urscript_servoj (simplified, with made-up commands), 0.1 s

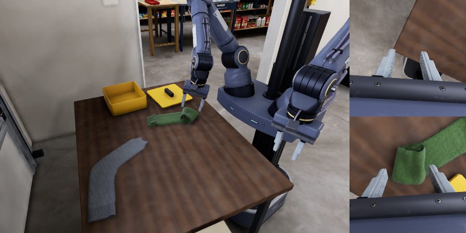R joints 6 29 29 123 -58 52 22, 384 -153 84, 12 -13 -98, 66 -73 18, 73. L joints -4 13 -15 102 -18 62 7, 417 321 183, 0 0 -100, 17 -99 0, 44. Torso joints 449. Base. Camera 950 507 631, -47 -67 -57, -81 58 -1
right: servoj([0.1051, 0.5147, 0.4980, 2.1393, -1.0118, 0.9078, 0.3793])
right: rq_move(85)
left: servoj([-0.0753, 0.2349, -0.2694, 1.7771, -0.3172, 1.0906, 0.1227])
left: rq_move(154)
set_torso([0.449])
set_base([0.000, 0.000, 0.0000])

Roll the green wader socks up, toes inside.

right: servoj([0.1078, 0.5905, 0.4705, 2.1545, -1.1158, 0.8632, 0.4594])
left: servoj([-0.0749, 0.2356, -0.2696, 1.7776, -0.3170, 1.0893, 0.1224])
set_base([0.000, 0.000, 0.0003])
